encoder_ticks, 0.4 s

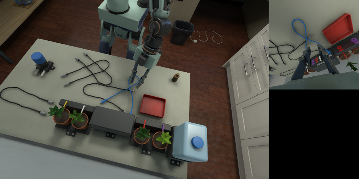R joints -61 31 -20 112 -21 29 78, 453 294 116, 38 -10 -92, 27 96 0, 32. Torso joints 373. Base. Camera 790 371 703, -45 -10 -89, -37 93 8
1348,2398,1824,3318,1811,2382,2938,32,373,0,0,2048

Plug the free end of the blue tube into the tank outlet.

1403,2471,1747,3280,1804,2349,2981,32,373,0,0,2048
